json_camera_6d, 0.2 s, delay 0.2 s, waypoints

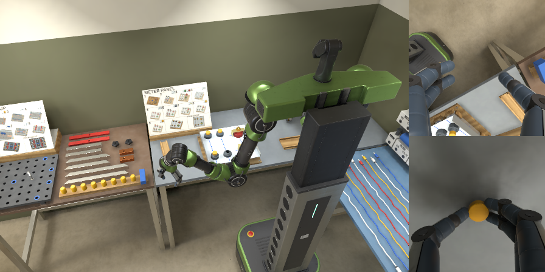R 598 -132 2183, 2 73 68, -29 65 -70, 21, tips 0 -19 144, 12 19 146, -12 19 146. L -173 222 1562, 2 74 68, -89 -30 35, 64, tips 0 41 145, 12 -40 146, -12 -40 146. Base. Camera 1423, -2 -73 -68
{"right": {"position": [0.598, -0.132, 2.183], "rotation": [0.957, 0.183, -0.226, -0.290, 0.654, -0.699], "gripper": 0.021, "thumb": [0.000, -0.019, 0.144], "index": [0.012, 0.019, 0.146], "middle": [-0.012, 0.019, 0.146]}, "left": {"position": [-0.173, 0.222, 1.562], "rotation": [-0.462, 0.607, -0.646, -0.887, -0.301, 0.351], "gripper": 0.064, "thumb": [0.000, 0.041, 0.145], "index": [0.012, -0.040, 0.146], "middle": [-0.012, -0.040, 0.146]}, "base": [0.000, 0.000, 0.000]}

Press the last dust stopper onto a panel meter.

{"right": {"position": [0.589, -0.153, 2.157], "rotation": [0.959, 0.183, -0.215, -0.282, 0.660, -0.696], "gripper": 0.006, "thumb": [0.000, -0.005, 0.139], "index": [0.012, 0.006, 0.142], "middle": [-0.012, 0.007, 0.142]}, "left": {"position": [-0.172, 0.222, 1.562], "rotation": [-0.462, 0.608, -0.646, -0.887, -0.301, 0.351], "gripper": 0.064, "thumb": [0.000, 0.041, 0.145], "index": [0.012, -0.040, 0.147], "middle": [-0.012, -0.040, 0.146]}, "base": [0.000, 0.000, 0.000]}
